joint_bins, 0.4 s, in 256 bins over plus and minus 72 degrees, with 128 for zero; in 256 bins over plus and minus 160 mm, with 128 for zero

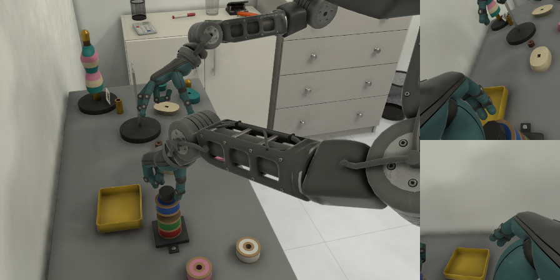R joints -36 12 -2 127 29 -41 28, 364 -158 208, 16 62 -77, 97 -25 0, 96, tips 15 -12 123, 23 106 124, 6 106 125, -10 40 66. L joints 38 40 -79 103 42 -39 5, 412 43 139, 2 1 -100, -47 88 0, 46, tips 15 -16 124, 24 -77 125, 7 -78 125, -10 -40 66. Torso joints 576. Base. Camera 517 650 702, -26 -77 -58, -95 31 0

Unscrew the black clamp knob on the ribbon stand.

128 128 128 128 128 128 128 255 128 128 128 128 128 128 128 128 128 128 128 128 146 121 115 109 197 118 35 123 128 128 128 128 128 128 128 128 128 128 128 128 128 128 128 128
